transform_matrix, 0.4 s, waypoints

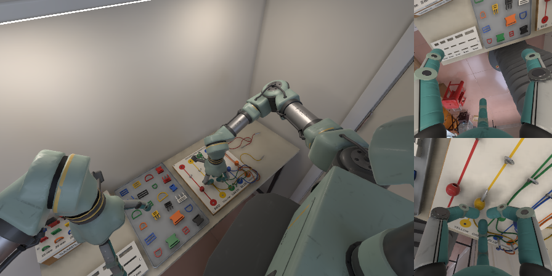R 406 -213 805, 0 0 -100, -18 -98 0, 15, tips 0 -16 133, 14 8 133, -13 7 132. L 404 171 1071, 0 0 -100, 0 -100 0, 142, tips 0 82 147, 71 -41 147, -71 -41 147. Base. Camera 159 149 1537, 43 -54 -73, -78 -62 -1
right matrix: 0.984 -0.176 0.001 0.406 -0.176 -0.984 -0.002 -0.213 0.001 0.001 -1.000 0.805; gripper: 0.015; thumb: 0.000 -0.016 0.133; index: 0.014 0.008 0.133; middle: -0.013 0.007 0.132
left matrix: 1.000 0.000 -0.002 0.404 0.000 -1.000 0.001 0.171 -0.002 -0.001 -1.000 1.071; gripper: 0.142; thumb: 0.000 0.082 0.147; index: 0.071 -0.041 0.147; middle: -0.071 -0.041 0.147
base: 0.000 0.000 0.000

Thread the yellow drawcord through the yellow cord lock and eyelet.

right matrix: 0.990 -0.143 -0.001 0.419 -0.143 -0.990 -0.001 -0.212 -0.001 0.002 -1.000 0.806; thumb: 0.000 -0.015 0.133; middle: -0.012 0.007 0.132
left matrix: 1.000 0.000 -0.001 0.405 0.000 -1.000 0.000 0.171 -0.001 0.000 -1.000 1.071
